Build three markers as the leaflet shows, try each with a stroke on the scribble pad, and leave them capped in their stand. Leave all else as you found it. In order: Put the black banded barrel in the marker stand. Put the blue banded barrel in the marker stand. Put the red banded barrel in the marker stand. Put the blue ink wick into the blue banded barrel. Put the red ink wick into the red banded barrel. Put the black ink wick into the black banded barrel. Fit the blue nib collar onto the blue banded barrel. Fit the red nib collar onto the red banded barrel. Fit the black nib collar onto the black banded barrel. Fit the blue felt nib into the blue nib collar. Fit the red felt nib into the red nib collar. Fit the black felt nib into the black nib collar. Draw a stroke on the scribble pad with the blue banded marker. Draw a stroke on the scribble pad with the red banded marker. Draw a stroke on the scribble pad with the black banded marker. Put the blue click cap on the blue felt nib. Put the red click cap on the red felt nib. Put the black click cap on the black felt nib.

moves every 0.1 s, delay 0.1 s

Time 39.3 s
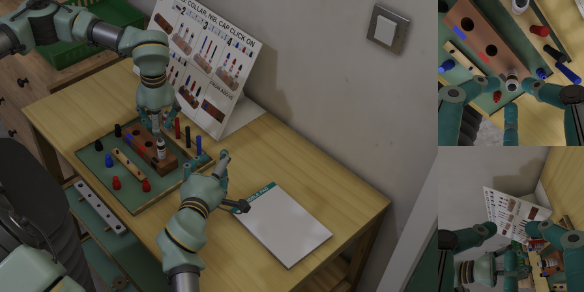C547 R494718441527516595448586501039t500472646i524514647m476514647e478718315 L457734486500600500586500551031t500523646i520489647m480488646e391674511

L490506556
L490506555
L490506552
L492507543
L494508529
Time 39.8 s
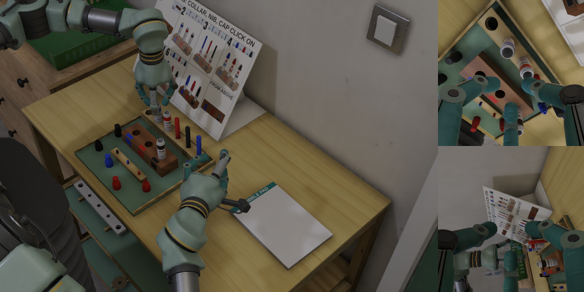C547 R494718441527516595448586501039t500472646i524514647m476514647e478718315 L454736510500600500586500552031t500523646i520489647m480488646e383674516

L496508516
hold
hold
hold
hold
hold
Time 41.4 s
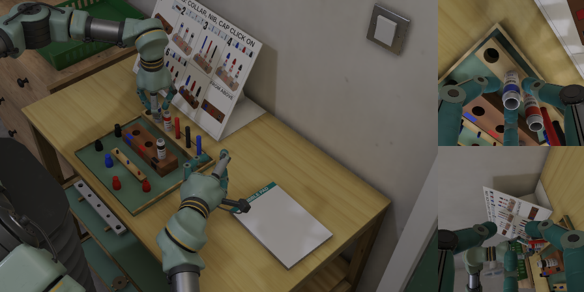C547 R494718441527516595448586501039t500472646i524514647m476514647e478718315 L452749518500600500586500551031t500523646i520489647m480488646e382681516

Li495503499m504502500
Lt500496500i495503500m504502500
Lt500496500i496502500m504502500
Lt500496500i496502500m504502500
Lt500496500i495502500m504502500
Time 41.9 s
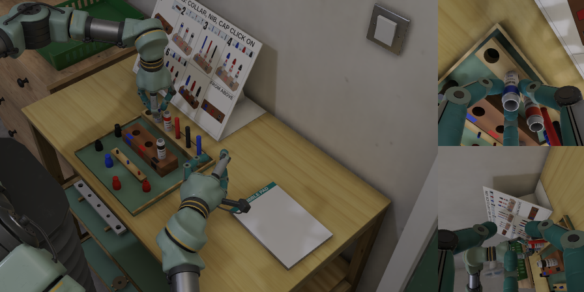C547 R494718441527516595448586501039t500472646i524514647m476514647e478718315 L452749519500600500586500552019t500518646i515492647m484491647e382681516

Lt500499500i499500500m501501500
Lt500497498i495503497m505503497
Lt500493497i491505495m509505495
Lt500492496i489507494m511506494
Lt500492496i490506494
hold
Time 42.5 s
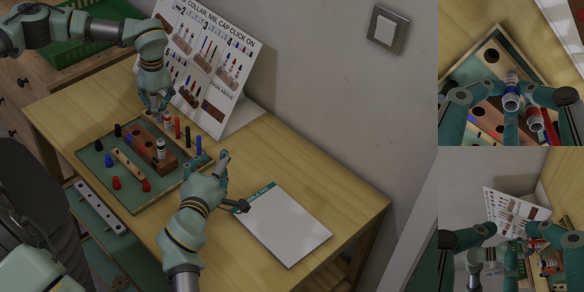C547 R494718441527516595448585501039t500472646i524514647m476514647e478718315 L452749519500600500586500552016t500516646i513492646m486492646e382681516

hold
L498490500
L498480500
L498466499
L496459497
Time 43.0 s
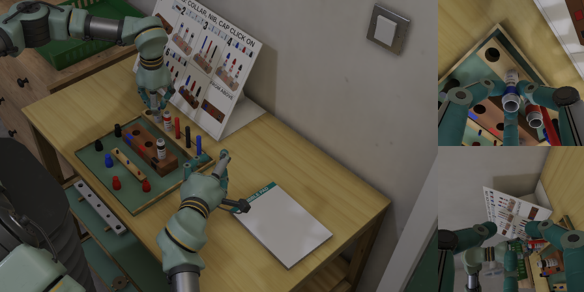C547 R494718441527516595448585501039t500472646i524514647m476514647e478718315 L452747519500600500586500552015t500516646i513493646m486492646e382679516

L488466487
L479480477
L469494467e478503511
Re502502502 L466500464e477509511
L471506469
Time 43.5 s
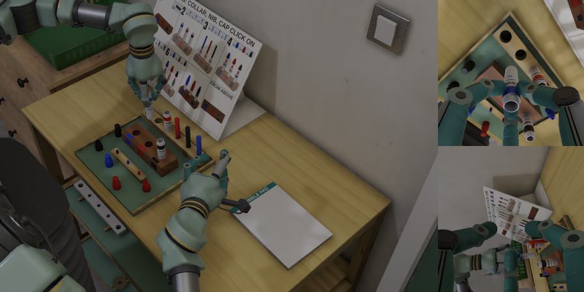C547 R494718441527516595448586501039t500472646i524514647m476514647e478718315 L447735512500600501586500551015t500516646i513493646m486492646e376672520

L481507479
L490506490
L496503496
hold
hold
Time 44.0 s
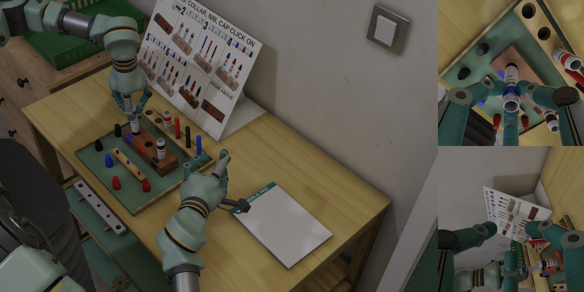C547 R494718441527516595448586501039t500472646i524514647m476514647e478718315 L439738503500600501586500552015t500516646i513493646m486492646e371676522

hold
L499502500
L499505500
L499508500
L499509500
L499513500
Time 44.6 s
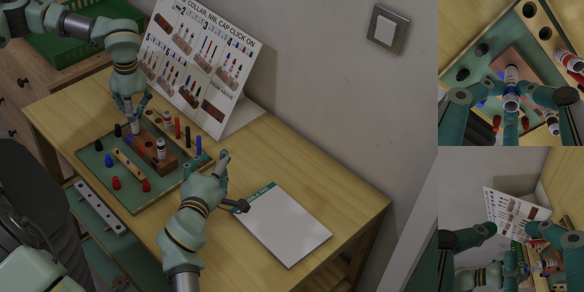C547 R494718441527516595448586501039t500472646i524514647m476514647e478718315 L439740503500600500586500552015t500516646i513493646m486492646e371677522

L499516500
L498516500
L498513500
L498507500
hold
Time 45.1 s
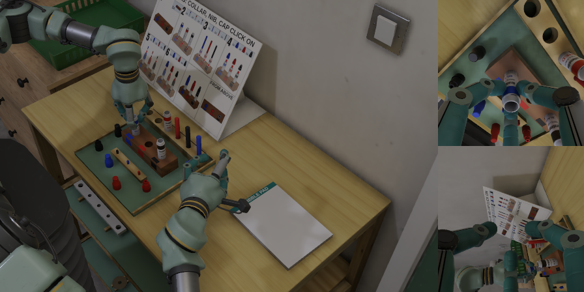C547 R494718441527516595448585501039t500472646i524514647m476514647e478718315 L439746503500600500586500551015t500516646i513493646m486492646e371681522

hold
L499499500
hold
Lt500494498i493505497m508505496
Lt500498499i498502499m503502499
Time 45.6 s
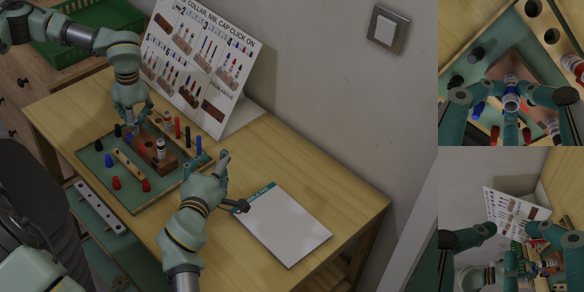C547 R494718441527516595448586501039t500472646i524514647m476514647e478718315 L439747503500600500586500552015t500516646i513493646m486492646e371682522

Lt500501500i501500500m499500500
Lt500502500i501499500m498499500
Lt500503500i502498500m497498500
Lt500504500i503498500m496498500
Lt500504500i505497500m496498500
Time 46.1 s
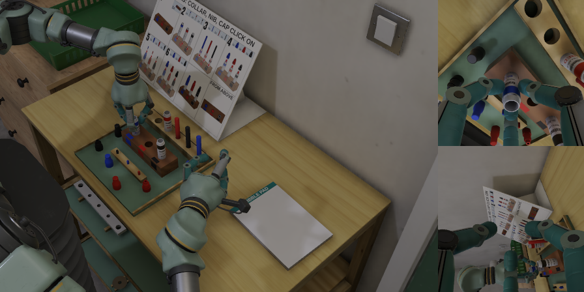C547 R494718441527516595448586501039t500472646i524514647m476514647e478718315 L439747503500600500586500552021t500519646i515491646m483490646e371682522

Lt500503500
Lt500502500
Lm499499500
L499497500
L499491500
L499482500
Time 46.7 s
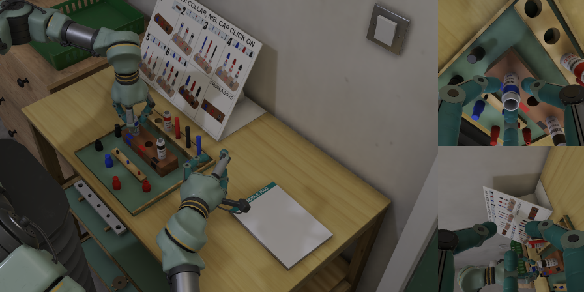C547 R494718441527516595448586501039t500472646i524514647m476514647e478718315 L439747503500600500586500552030t500523646i520489646m480488646e371682522

L501472500
L506467502
L520474506
L533487511
L543498514
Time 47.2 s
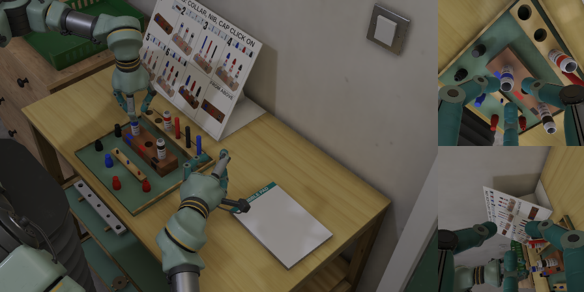C547 R494718441527516595448586501039t500472646i524514647m476514647e478718315 L441737504500600500586500552030t500523646i520489646m480488646e373675521

L545503515
L535506512
L522507508
L509506504
hold
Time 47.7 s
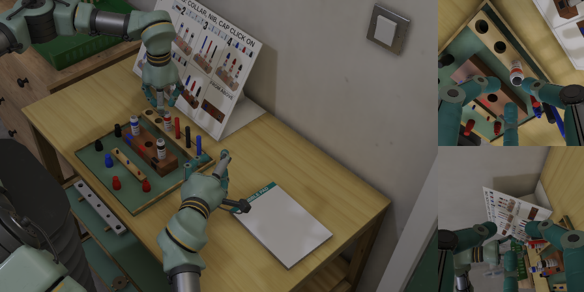C547 R494718441527516595448585501039t500472646i524514647m476514647e478718315 L459738510499600500586501552030t500523646i520489646m480488646e388675513

hold
hold
hold
L499504500
L499510500
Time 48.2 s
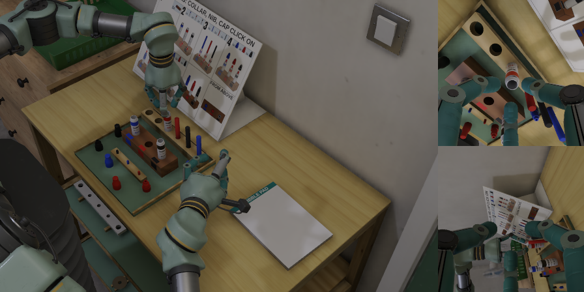C547 R494718441527516595448585501039t500472646i524514647m476514647e478718315 L460739510500600500586500552030t500523646i520489646m480488646e389676512

L499517500
L499520500
L499519500
L499515500
L498509500
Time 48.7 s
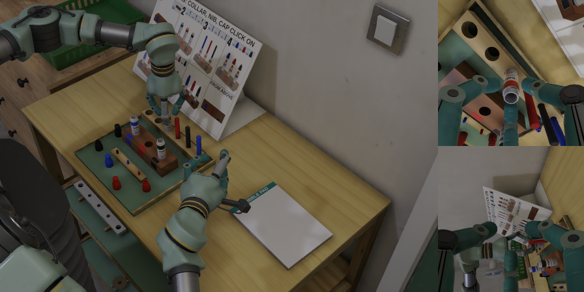C547 R494718441527516595448585501039t500472646i524514647m476514647e478718315 L460747510500600500586500552030t500523646i520489646m480488646e390680512

hold
hold
Lt500496500i497502500m503502500
Li496502500m504502500
Lt500496500i496502500m504502500
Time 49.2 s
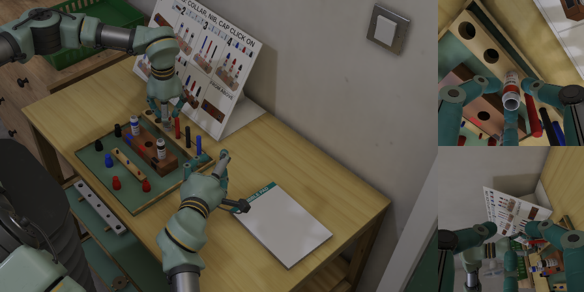C547 R494718441527516595448586501039t500472646i524514647m476514647e478718315 L460749510500600500586500552027t500521646i519489647m481489646e390682511

Lt500496500i496502500m504502500
Lt500496500i496502500m504503500
Lt500496500i496502500m504503500
Lt500501500i499500500m501500500
Lt500497498i495503497m505502497
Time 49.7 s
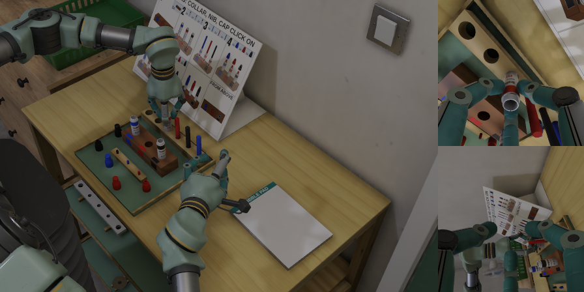C547 R494718441527516595448586501039t500472646i524514647m476514647e478718315 L460749510500600500586500552018t500517647i515491647m485492647e390682511

Lt500493497i491505495m509505495
Lt500491496i489507494m511506494
hold
hold
L499489500i490506495
L499479500
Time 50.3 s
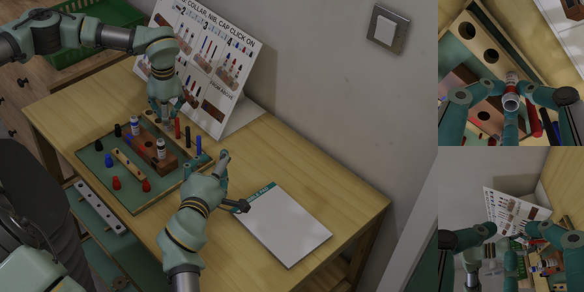C547 R494718441527516595448586501039t500472646i524514647m476514647e478718315 L460749510500600500586500552016t500516646i514492646m486492646e390682511

L498465499
L496459496500499500500
L489466485500496500500
L481481473500492500500
L474495462500489500500
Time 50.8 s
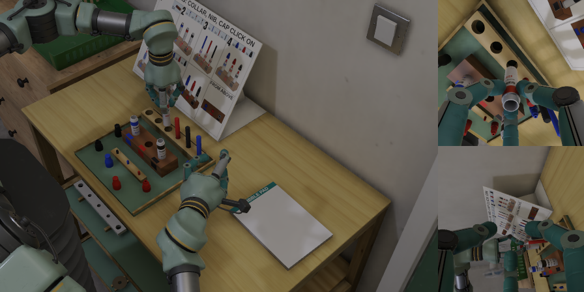C547 R494718441527516595448586501039t500472646i524514647m476514647e478718315 L459736509500600500585500553016t500516646i514492646m486492646e388673513

Re500500502 L471501458499488500500e486511509
L476505465499490500500e492513505
L483508476499493500500e496515502
L491507489e500508500
L496503495e502503499
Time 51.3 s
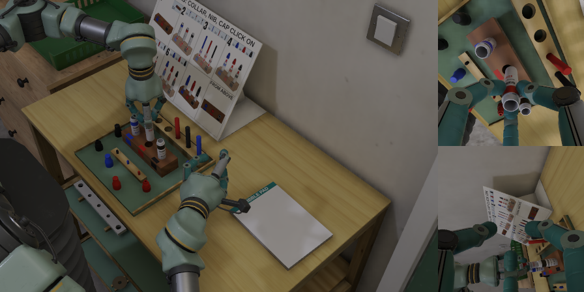C547 R494718441527516595448585501039t500472646i524514647m476514647e478718315 L449737493500600500575500566015t500516646i514492646m486492646e382677516

Le502500499
hold
hold
L498501502
L498505503
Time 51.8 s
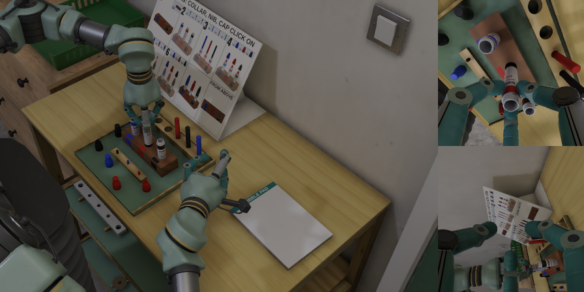C547 R494718441527516595448586501039t500472646i524514647m476514647e478718315 L448738492500600500575500566015t500516646i514492646m486492646e382677516

L498508503
L498510501
L498513500
L498516500
L498516500
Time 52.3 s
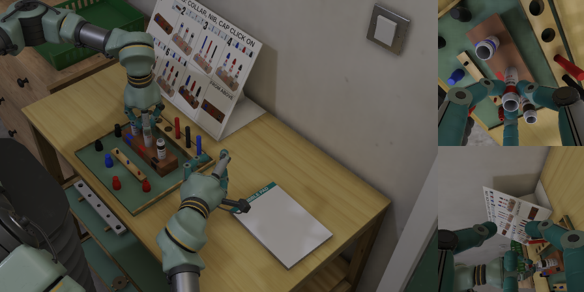C547 R494718441527516595448585501039t500472646i524514647m476514647e478718315 L448742493500600500575500566015t500516646i514492646m486492646e382680517

L499513500
L499508500
hold
hold
hold
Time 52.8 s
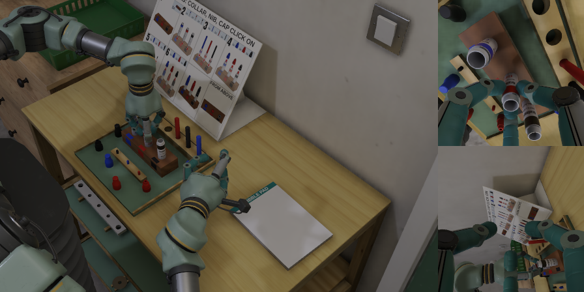C547 R494718441527516595448585501039t500472646i524514647m476514647e478718315 L448747493500600500575500566015t500516646i514492646m486492646e382683516

Lt500494497i493505496m507505496
Lt500498499i498502499m502502499
Lt500501500i501500500m499500500
Lt500502500i502499500m498499500
Lt500503500i503498500m497498500
Lt500504500i503498500m497498500
Lt500504500i504497500m496497500
Lt500503500m497498500
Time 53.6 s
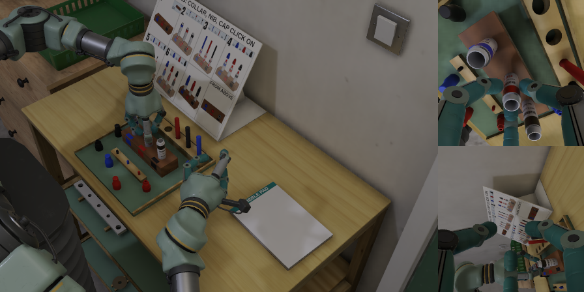C547 R494718441527516595448586501039t500472646i524514647m476514647e478718315 L448747493500600500575500566024t500520646i517490646m482490646e382683516

Lt500502500
hold
L498497500i501500500
L498489500
L499479500
L500466499
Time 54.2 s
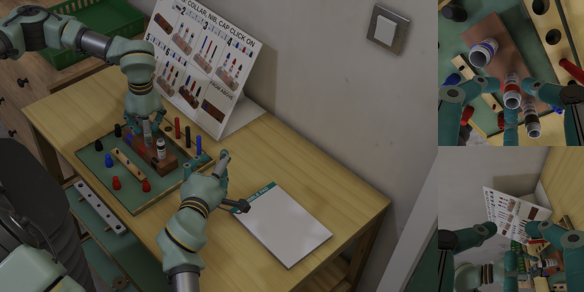C547 R494718441527516595448585501039t500472646i524514647m476514647e478718315 L448745493500600500575500566030t500523646i520489646m480488646e382683516

L503459498t500497500i498501500m502501500
L517467495t500497499i496502498m504502498
L533481492t500498500i498501500m502501500
L548495488t500498499i497502499m503502499
L557500487t500500501i500500501m500500501
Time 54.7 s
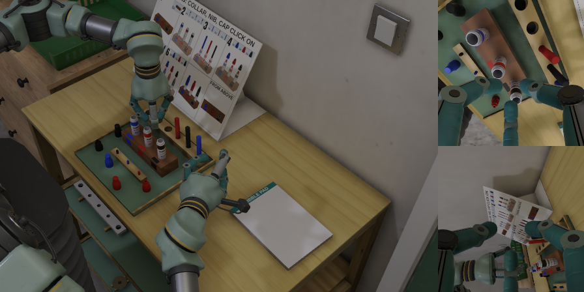C547 R494718441527516595448586501039t500472646i524514647m476514647e478718315 L456733491500600500575500566025t500520646i518490646m482490646e387674514

L559503486t500498499i498501499m502501499
L555503487t500502501i501499501m498499501
L541505490t500501501m499500501
L526507494501500499500t500501501
L511507497
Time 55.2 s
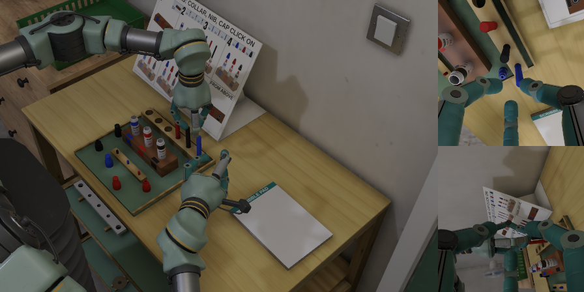C547 R494718441527516595448585501039t500472646i524514647m476514647e478718315 L480735485499600499575501566025t500521647i517490646m482490646e408673494

hold
hold
hold
hold
L499505500
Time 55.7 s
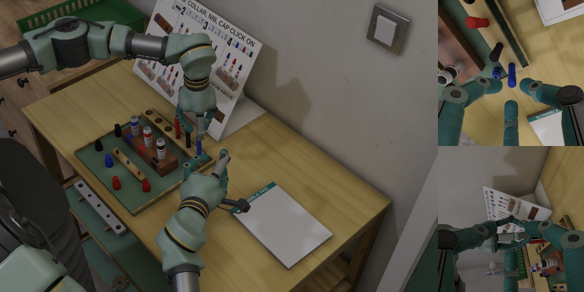C547 R494718441527516595448586501039t500472646i524514647m476514647e478718315 L482737485500600500575500566025t500521647i518490647m482490647e411674490

L499511500
L499516500
L498515500
L498510500
hold
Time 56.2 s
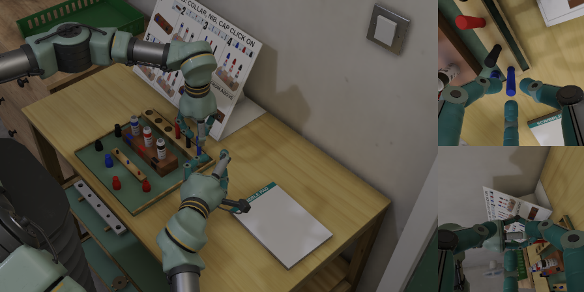C547 R494718441527516595448585501039t500472646i524514647m476514647e478718315 L482743485500600500575500566025t500521647i518490647m482490647e412678490

hold
Lt500495500i496502500m504502500
Li496503500m505502500
Lt500495500i496503500m505502500
Lt500495500i495503500m505503500
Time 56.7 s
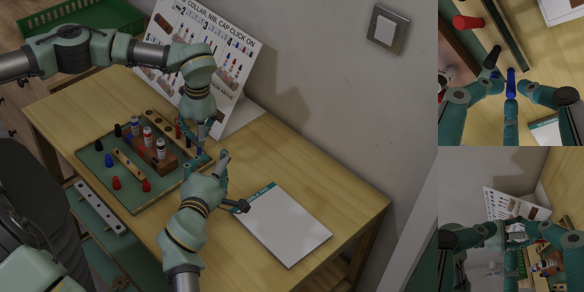C547 R494718441527516595448586501039t500472646i524514647m476514647e478718315 L482743485500600500575500566017t500516647i515492647m485492647e412678490

Lt500495500i495502500m505503500
Lt500495500i495503500m505503500
Lt500499499i498501499m502501499
Lt500496497i494504496m506504496
Lt500492495i490506493m510506493
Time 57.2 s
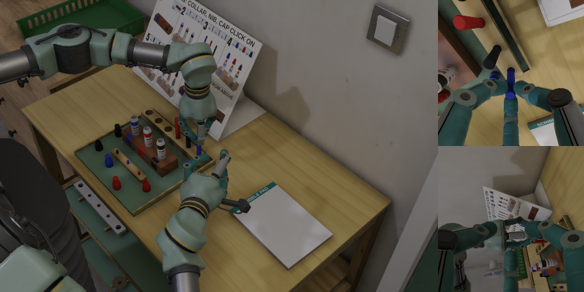C547 R494718441527516595448586501039t500472646i524514647m476514647e478718315 L482743485500600500575500566010t500513647i511493647m489493648e412678490

Lt500491495i489506493m512507493
Lm511506494
Lt500492496
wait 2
L498489500
L498478500
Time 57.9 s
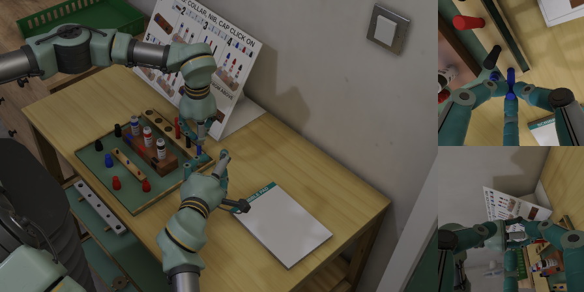C547 R494718441527516595448586501039t500472646i524514647m476514647e478718315 L482743485500600500575500566008t500512646i511494646m490494646e412678490

L496463501
L492455502
L477459508e483479521
L461469515e469487536
L448478522
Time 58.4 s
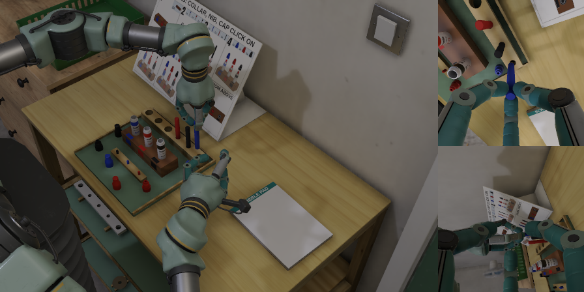C547 R494718441527516595448585501039t500472646i524514647m476514647e478718315 L480729486500600500575500566008t500512646i511494646m490494646e409669493

L442480525
L440482525
L441482524
L443483522
L447484521
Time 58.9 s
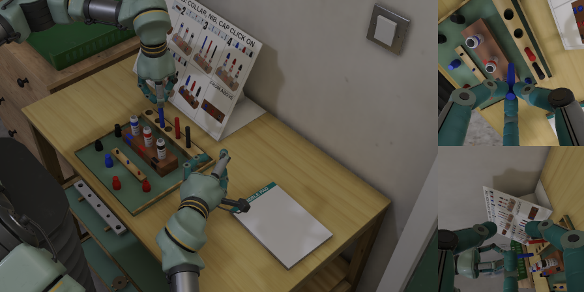C547 R494718441527516595448586501039t500472646i524514647m476514647e478718315 L456720496501600500575499566008t500512646i511494646m490494646e387665513

L458491517
L471498512
L485501506
L493501502
hold
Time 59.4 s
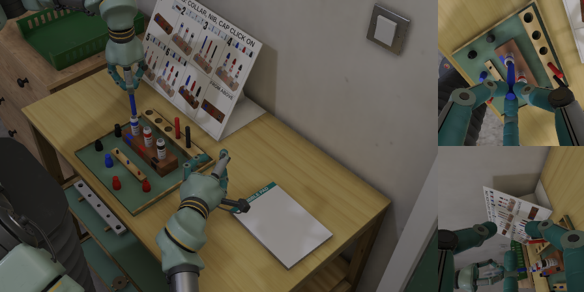C547 R494718441527516595448586501039t500472646i524514647m476514647e478718315 L439717503500600500575500566008t500512646i511494646m490494646e371663521

hold
hold
L499502499
L499507498
L499512498
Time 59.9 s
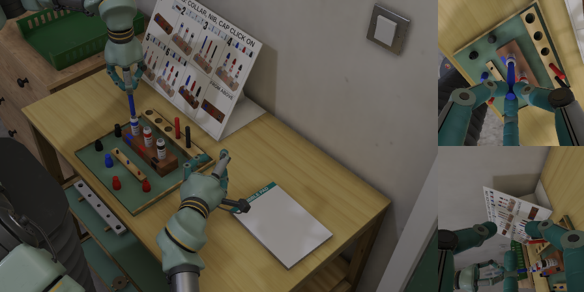C547 R494718441527516595448586501039t500472646i524514647m476514647e478718315 L439718503500600500575500566008t500512646i511494646m490494646e371663521

L498517499
L498525500
L498533500
L498538500
L499537500
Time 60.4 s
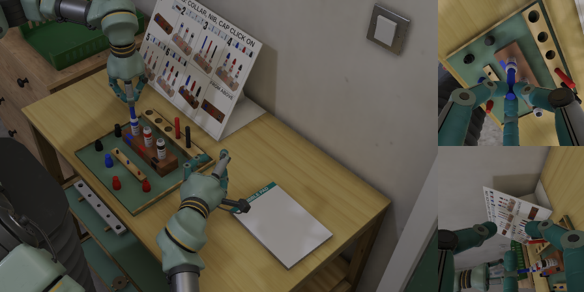C547 R494718441527516595448586501039t500472646i524514647m476514647e478718315 L439728503500600500575500566008t500512646i511494646m490494646e371669522

L499531500
L499522499
L498512499
Li490506495m512505494
L498500500
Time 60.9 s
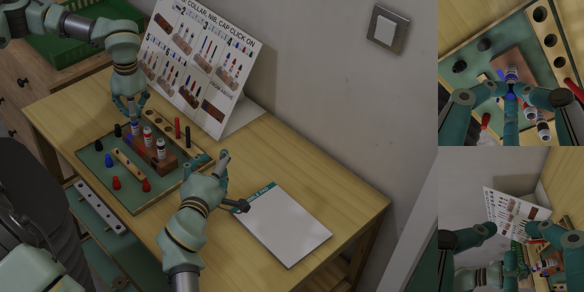C547 R494718441527516595448586501039t500472646i524514647m476514647e478718315 L439740503500600500575500566008t500512646i511494646m490494646e371678522

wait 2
Lt500496498i494503497m506503497
Lt500499500i499500500m500501500
Lt500502500i501499500m499499500
Lt500503500i502499500m498499500
Lt500504499i503498499m497498499
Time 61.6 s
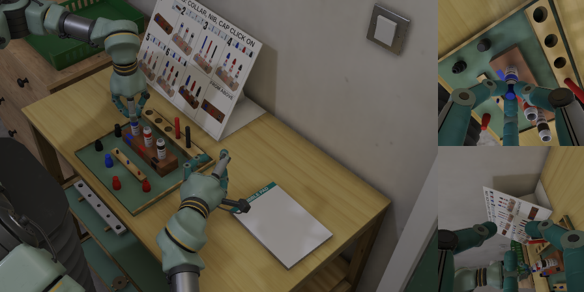C547 R494718441527516595448586501039t500472646i524514647m476514647e478718315 L439740503500600500575500566010t500513646i512493647m489493647e371678522

Lt500506500i505497500m494496500
Lm495497500
Lm496498500
hold
Lt500501500m499500500
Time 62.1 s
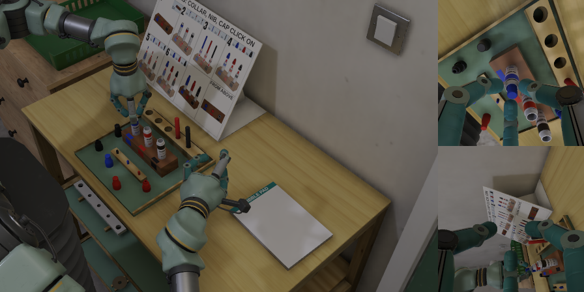C547 R494718441527516595448586501039t500472646i524514647m476514647e478718315 L439740503500600500575500566023t500520646i517490647m483490646e371678522

L499494500
L499485500
L504478500
L513476499
L527483498
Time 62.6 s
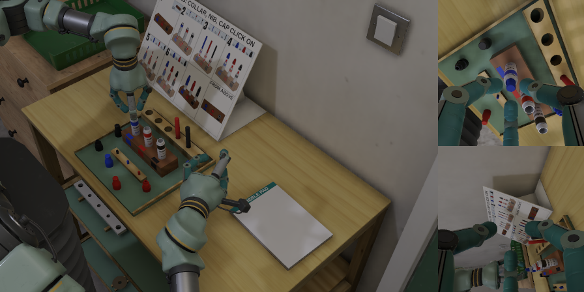C547 R494718441527516595448586501039t500472646i524514647m476514647e478718315 L439735503500600500575500566024t500520646i517490647m482490646e371675522

L543493497
L553501497
L556505497
L548507498
L533509498
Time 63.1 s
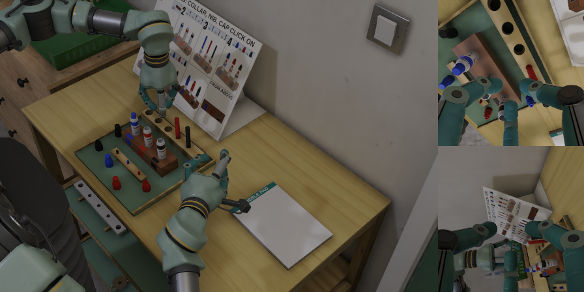C547 R494718441527516595448585501039t500472646i524514647m476514647e478718315 L460734502499600500575501566024t500520646i517490647m482490646e388673513

L517508499
L506505500
hold
hold
hold
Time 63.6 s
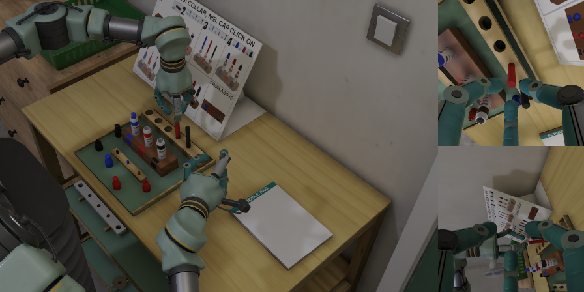C547 R494718441527516595448586501039t500472646i524514647m476514647e478718315 L467737502500600500575500566024t500520646i517490647m482490646e397674506

hold
L498505500
L498511500
L498515500
L498514500
L499509500
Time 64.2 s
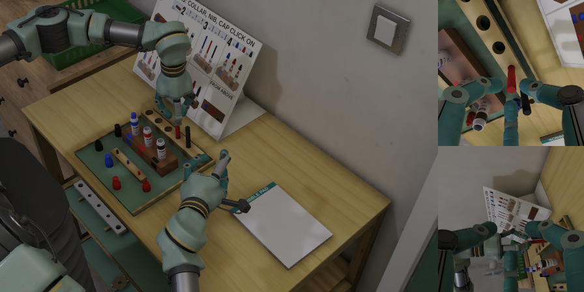C547 R494718441527516595448586501039t500472646i524514647m476514647e478718315 L467741502500600500575500566024t500520646i517490647m482490646e397677506

hold
L498500500
Lt500497500i496502499m503502500
Lt500496500i495503499m504502500
Lt500496500i495502500m504502500
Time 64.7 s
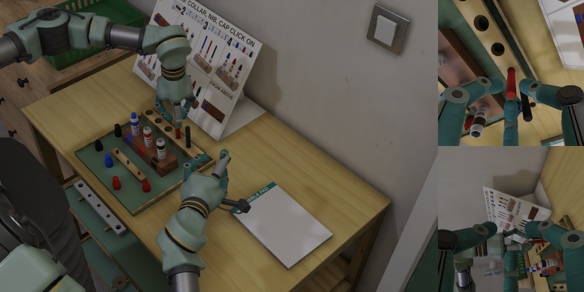C547 R494718441527516595448586501039t500472646i524514647m476514647e478718315 L467743502500600500575500566021t500519646i516491647m484491647e397678506

Lt500496500i496502500m504502500
Lt500496500i496502500m504502500
Lt500496500i496503500m504503500
Lt500496500i496502500m504503500
Lt500499500i498501499m502501499
Lt500496498i494503496m506503496
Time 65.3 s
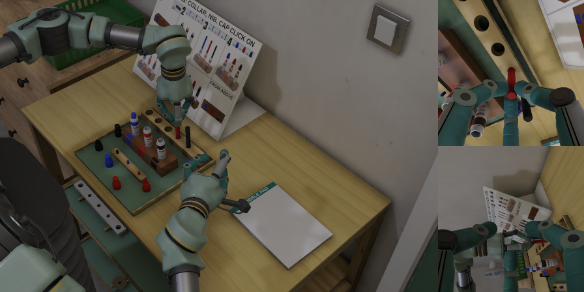C547 R494718441527516595448586501039t500472646i524514647m476514647e478718315 L467743502500600500575500566010t500513647i510494647m488493647e397678506

Lt500493495i490506493m510506493
Lt500492495i490506493m511506493
Li490506494m510506494
Li491505495
hold
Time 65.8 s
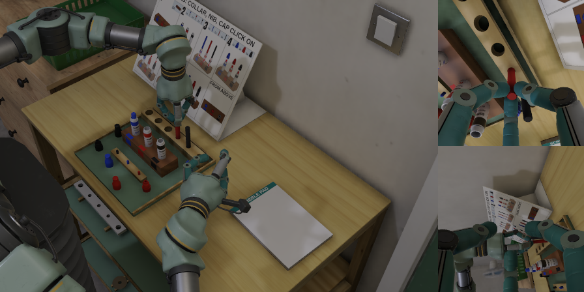C547 R494718441527516595448586501039t500472646i524514647m476514647e478718315 L467743502500600500575500566008t500513646i509495646m490494646e397678506

hold
L499490500
L498479500
L497463499e501482500
L493453497
L480453490
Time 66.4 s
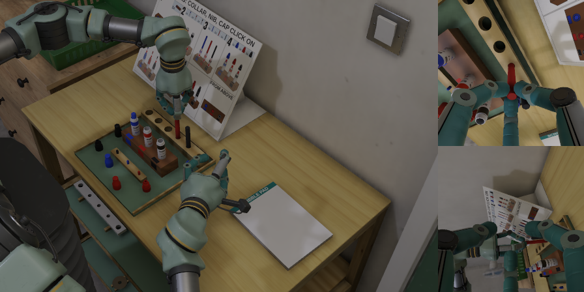C547 R494718441527516595448585501039t500472646i524514647m476514647e478718315 L467733502500600500575500566008t500513646i509495646m490494646e396673507

L467457484
L457465480
L457470480
L465481483
L476491488
